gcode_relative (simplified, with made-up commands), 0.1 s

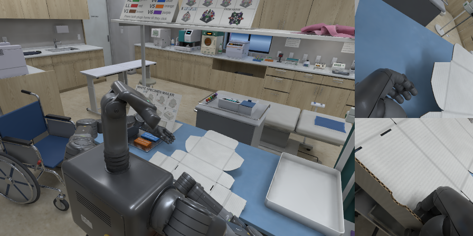R 350 -56 0, 0 0 -100, 100 9 0, 0, tips 16 37 123, 21 50 125, 2 48 124, -12 46 120, -28 49 110. L 575 226 117, -15 -94 -32, -90 -1 44, 50, tips 15 -15 125, 21 -79 125, 4 -79 125, -13 -80 121, -28 -82 109. Base. Camera -287 -373 788, 75 48 -45, 56 -83 4

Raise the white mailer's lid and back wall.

T1 G91 G1 X0.4 Y0.1 Z-0.5 A0.2 B-0.1 C0.2 S0.0
T2 G91 G1 X0.8 Y0.0 Z-0.8 A-0.3 B0.1 C0.1 S50.2
